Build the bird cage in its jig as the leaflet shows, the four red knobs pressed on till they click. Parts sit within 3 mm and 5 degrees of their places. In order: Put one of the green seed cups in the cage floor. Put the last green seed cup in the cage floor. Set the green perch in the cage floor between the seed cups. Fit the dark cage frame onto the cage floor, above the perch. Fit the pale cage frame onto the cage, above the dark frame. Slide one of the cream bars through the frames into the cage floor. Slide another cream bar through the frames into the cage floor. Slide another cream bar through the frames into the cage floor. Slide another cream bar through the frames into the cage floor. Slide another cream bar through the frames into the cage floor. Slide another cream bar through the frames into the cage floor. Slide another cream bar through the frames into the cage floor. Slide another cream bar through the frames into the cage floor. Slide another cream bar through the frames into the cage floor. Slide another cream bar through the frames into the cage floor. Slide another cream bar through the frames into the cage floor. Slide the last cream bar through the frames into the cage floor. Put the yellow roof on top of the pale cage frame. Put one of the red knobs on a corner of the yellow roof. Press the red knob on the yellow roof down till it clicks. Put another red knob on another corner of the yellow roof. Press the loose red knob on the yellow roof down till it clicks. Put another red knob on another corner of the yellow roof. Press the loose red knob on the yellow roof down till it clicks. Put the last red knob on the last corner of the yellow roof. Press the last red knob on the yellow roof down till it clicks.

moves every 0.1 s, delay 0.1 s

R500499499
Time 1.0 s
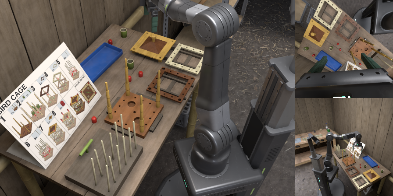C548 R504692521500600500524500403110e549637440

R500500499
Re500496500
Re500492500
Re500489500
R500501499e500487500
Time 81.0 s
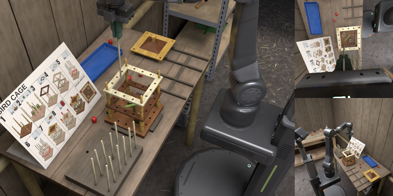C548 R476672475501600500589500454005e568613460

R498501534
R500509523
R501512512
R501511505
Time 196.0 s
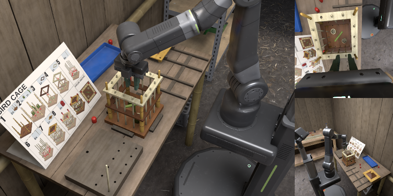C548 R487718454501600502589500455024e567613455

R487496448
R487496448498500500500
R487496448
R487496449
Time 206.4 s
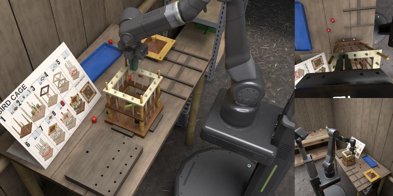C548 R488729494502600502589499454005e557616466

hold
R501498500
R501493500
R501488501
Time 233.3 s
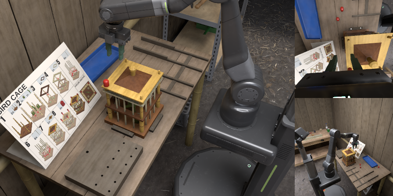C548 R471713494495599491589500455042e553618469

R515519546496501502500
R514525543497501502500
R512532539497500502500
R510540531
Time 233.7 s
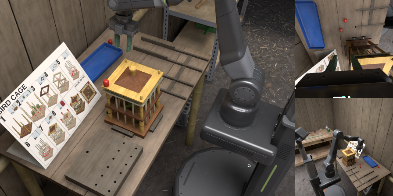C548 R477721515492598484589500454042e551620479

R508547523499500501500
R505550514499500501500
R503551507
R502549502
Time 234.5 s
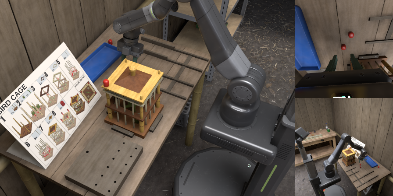C548 R480759527491598481589499454042e533635494

hold
hold
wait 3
R500500499
hold
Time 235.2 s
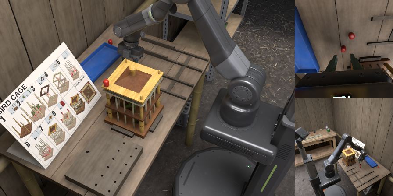C548 R480764526491598481589500454042e531637495

hold
hold
R500502500
R500507500
R500515499
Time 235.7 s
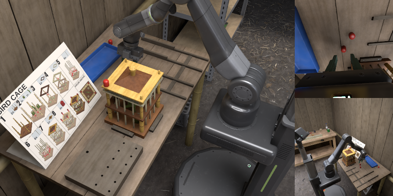C548 R480765526491598481589500454042e531637495

R500520499
R500521499
R500519500
R501515500
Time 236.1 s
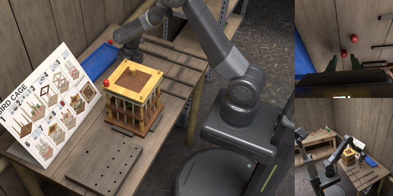C548 R480772526491598481589500454042e527641497

R501510499
hold
hold
R501499500
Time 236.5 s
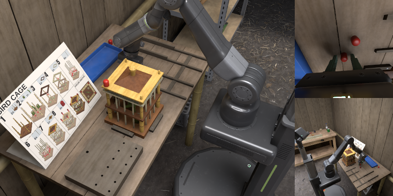C548 R480777526491598481589500454042e524644499

hold
R501499500500500500460
R500499500500500500460
R500499500500500500460
R501500499500500500464
hold
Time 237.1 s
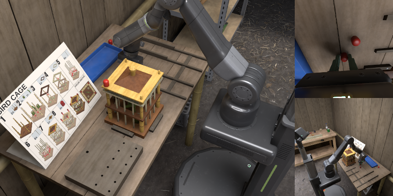C548 R480777526491598481589500454020e524644499

hold
R500498500
R500493500
R501487499
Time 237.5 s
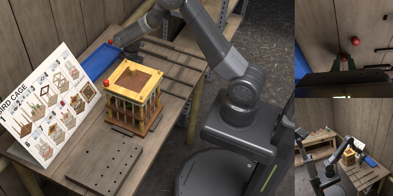C548 R480777526491598481589500454020e524644499

R501476499
R501465499
R501454500
R501448500
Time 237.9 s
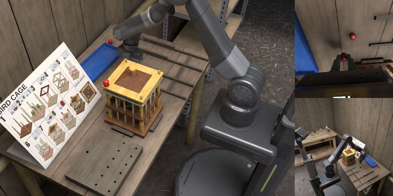C548 R480765526491598481589500454020e529638496

R501445500
R501446499
R501446499
R500446499
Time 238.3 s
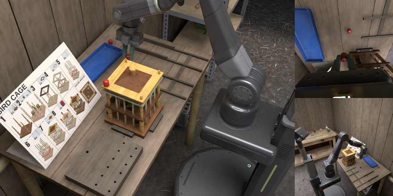C548 R480741526490598482589500454020e541628490

R501446496
R502447492
R505450483
R506455473
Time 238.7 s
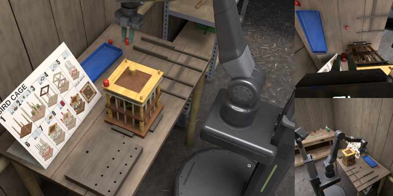C548 R480718524491598482589500454020e551621484

R508464462
R510473455
R511483451
R511491448
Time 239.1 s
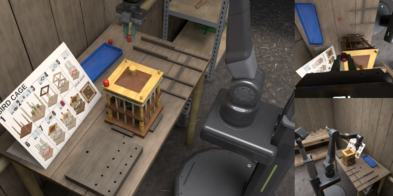C548 R484703507490598482589500454020e563615474

R511495447
R511497447
R512497447
R512497447
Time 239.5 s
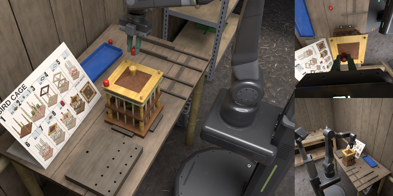C548 R489701484491598482589500454020e575612465

R511497447
R511498448
R510503451499500501500
R509509456
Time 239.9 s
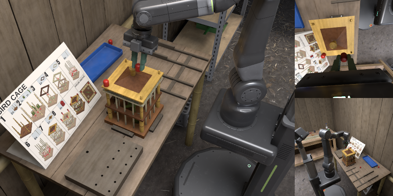C548 R494701461491598482589500454020e585610461

R507519468
R504526481
R501523491
R501515497
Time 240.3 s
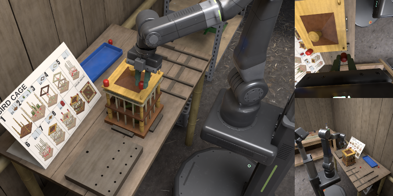C548 R496709448490598482589500454020e586610460

R501507500
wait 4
R500500501
hold
R500500501
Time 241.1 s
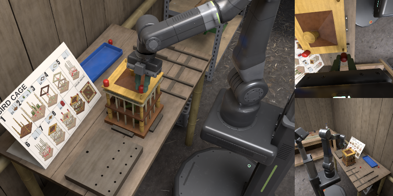C548 R496712448490598481589500454020e584610459

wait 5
R501504500500500499500
R500508500
R500510500
R501510501
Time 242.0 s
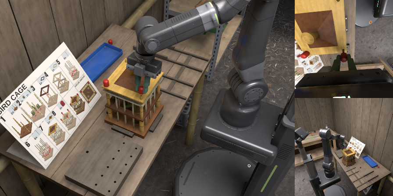C548 R496714448491598481589500454020e582610459

R501509501
R500508500
R500507500
R501508500
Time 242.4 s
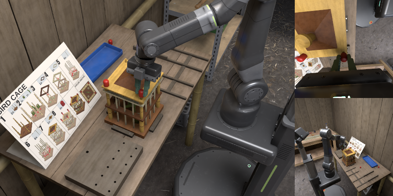C548 R496718448491598481589500454020e580611458

R501508501
R501507501
hold
hold
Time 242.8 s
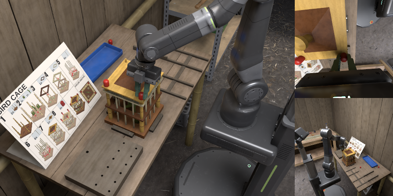C548 R496722448491598481589500454020e578611458

hold
hold
R501500500500500500513
hold
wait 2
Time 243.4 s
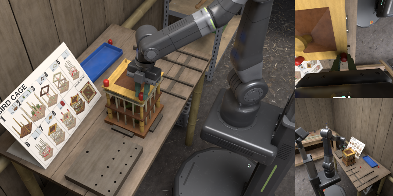C548 R496722448491598481589500454022e578611458

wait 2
R500499501
R500497501502500499500
R500494501505500497500
R501490500509500496500
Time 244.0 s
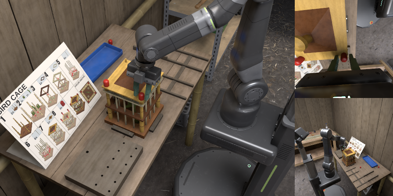C548 R496722448491598482589500454033e577611458

R501489501510500495500
R500489501509500495500
R496492503507500496500
R490495506504500498500
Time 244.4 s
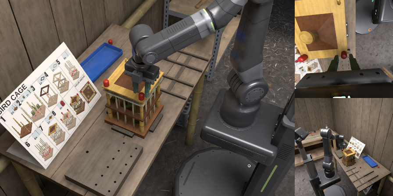C548 R496717448498600496589499454033e576611456

R489501507502500500500
R492507505
R497510503500500500500
R499510501
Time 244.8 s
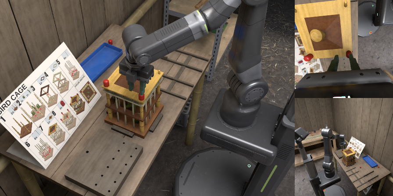C548 R492717450500600500589500454033e572612455

R500511501
hold
R500508501
R500503501
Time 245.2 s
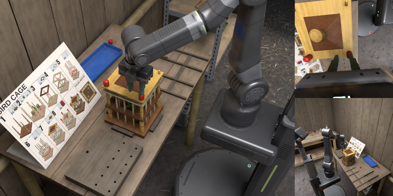C548 R492718450501600499589499454033e570612455

R502498500
R507494497
R511496495
R512505495
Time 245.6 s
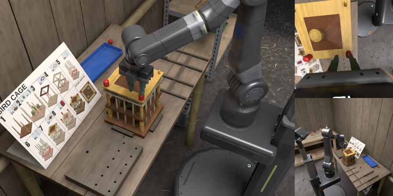C548 R493717450501600500589499454033e573612455

R508512496
R504514499
R501511500
R501505501
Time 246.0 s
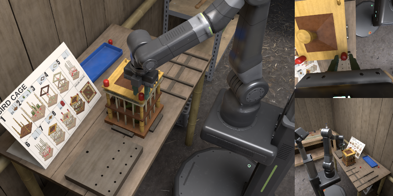C548 R496721448500600500589500454033e573612455

hold
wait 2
R501500500500500500467
hold
hold
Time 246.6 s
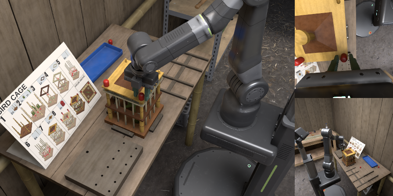C548 R496723448500600500589500454033e573612455

hold
hold
hold
hold
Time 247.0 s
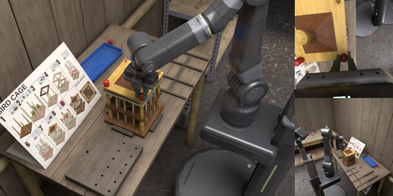C548 R496723448500600500589500454020e573612455

R500499501
R500498501
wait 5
R501498500500500500522
hold
hold
hold
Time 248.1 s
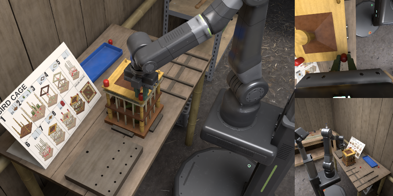C548 R496723448500600500589500454020e573612455

hold
R501499501
R501497501
R501492501
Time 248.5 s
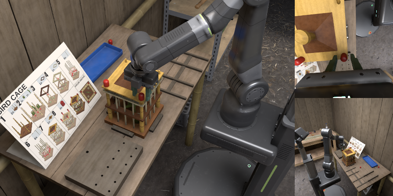C548 R496722448500600500589500454042e573612455

R501484501
R501472501
R500462505
R500458513
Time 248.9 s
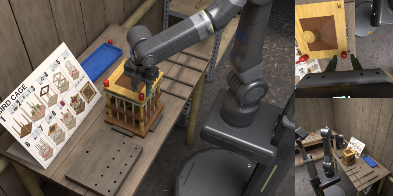C548 R496715448500600500589500454042e577611456

R500464523
R500477533
R500493542
R499507548
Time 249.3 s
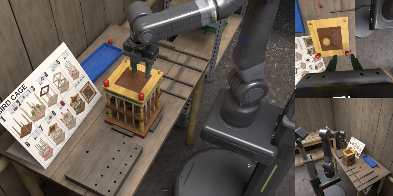C548 R496700458500600500589500454042e583610459

R500516550
R500521550
R499522550
R499523549
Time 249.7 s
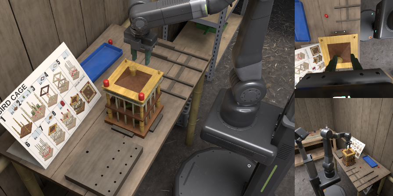C548 R495705479500600499589499454042e579611462

R500523549
R500523550
R500523550
R500525549
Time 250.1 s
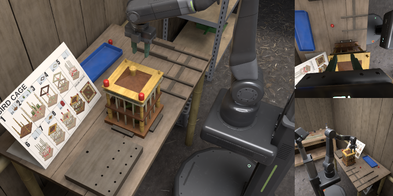C548 R495715501500600499589499454042e569613467

R499527546
R499531543
R500537539
R500542533
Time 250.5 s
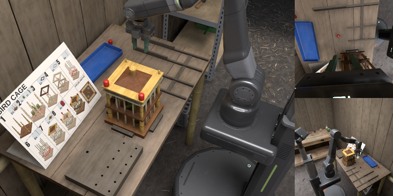C548 R494725519500600499589499454042e557617477

R500546526
R500550518
R500550511
R501544505
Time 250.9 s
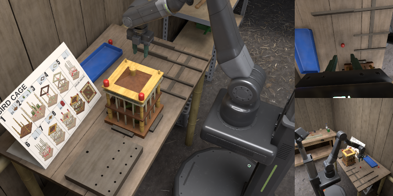C548 R494747533500600499589499454042e545626488

R501534501
R501522499
R501512499
R501505499
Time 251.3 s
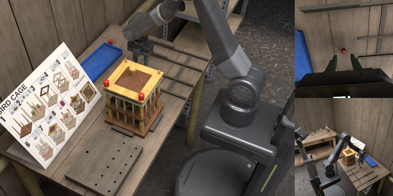C548 R494763535500600500589499454042e536632493

hold
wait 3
R500499499
hold
hold
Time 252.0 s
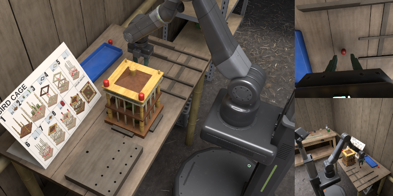C548 R494764535500600500589500454042e535633494

hold
R501502499
R500507499
R500515499
R500521499
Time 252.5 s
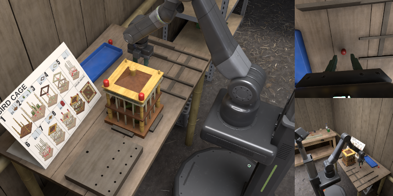C548 R494765534500600500589500454042e534634494

R500522499
R500520499
R501515500
R501510500
